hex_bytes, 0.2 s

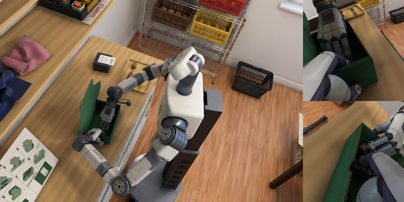R -45 1499 923, -2 100 0, -31 -1 -95, 65, tips 14 7 124, 21 87 125, 4 88 125, -13 87 121, -27 89 109. L -73 1490 804, 35 93 7, -16 14 -98, 3, tips 20 -40 120, 22 -57 123, 4 -58 122, -12 -58 120, -27 -61 109. Base. Camera 2366, 12 79 60, 99 -15 0

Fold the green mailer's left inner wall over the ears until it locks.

7F17FE7F57FF7FF7955A581280B8048008008008027F180080080080080080080081E7FD7D47FF7BE801FFF7FB8338207FD7E380D7FF7F3805800800800800800800800800800
